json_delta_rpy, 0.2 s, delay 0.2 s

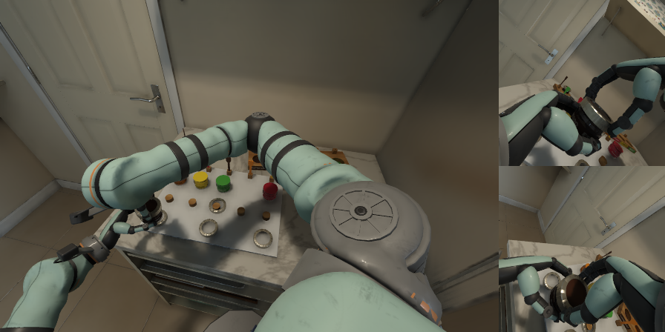R 440 -123 182, 0 0 -100, 89 -46 0, 51, tips 13 5 104, 18 69 105, 4 69 106. L 439 -122 148, -50 -86 -3, -86 50 0, 43, tips 13 -11 104, 17 -67 105, 3 -66 105. Base. Head -48 41. Camera 74 -62 589, 48 -56 -68, -74 -67 4

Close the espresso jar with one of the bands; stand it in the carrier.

{"right": {"position": {"x": -0.1, "y": -0.3, "z": 0.0}, "grip": 0.45}, "left": {"position": {"x": -0.2, "y": -0.4, "z": 0.0}, "grip": 0.35}}
